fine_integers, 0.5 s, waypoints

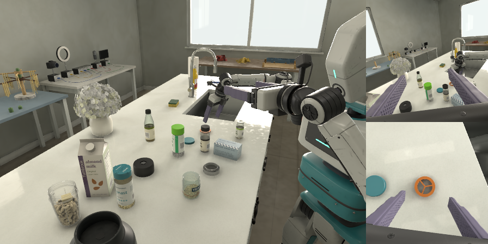R 265 -691 104, 14 -31 -94, -90 -43 0, 99. L 445 -64 478, 9 -99 -12, -100 -9 0, 98. Base. Camera 818 551 686, -26 -87 -41, -96 30 -1
26466,-69095,10403,24744,-15591,4307,9936,44508,-6393,47756,13747,-12483,12107,9772,0,0,0

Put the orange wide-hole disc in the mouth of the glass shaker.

27107,-69826,8778,24730,-15542,4326,9936,44519,-6386,47755,13904,-12482,12103,9772,-20,-5,-3
